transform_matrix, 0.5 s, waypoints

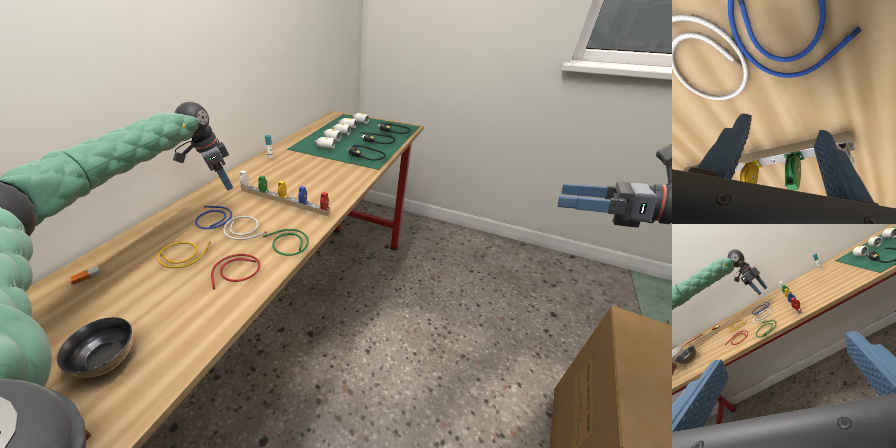R 860 -89 1065, 10 97 -20, 96 -15 -24, 110. L 813 781 903, 18 -19 -97, 59 80 -4, 60. Camera 141 45 1405, 72 38 -58, 46 -89 0
right matrix: 0.259 0.961 0.100 0.860 0.170 -0.147 0.974 -0.089 0.951 -0.236 -0.201 1.065; gripper: 0.110
left matrix: -0.785 0.592 0.184 0.813 0.563 0.805 -0.187 0.781 -0.258 -0.043 -0.965 0.903; gripper: 0.060

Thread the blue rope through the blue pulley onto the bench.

right matrix: 0.258 0.961 0.100 0.860 0.169 -0.147 0.975 -0.089 0.951 -0.235 -0.200 1.065
left matrix: -0.544 0.838 -0.041 0.808 0.825 0.543 0.153 0.790 0.151 0.050 -0.987 0.881
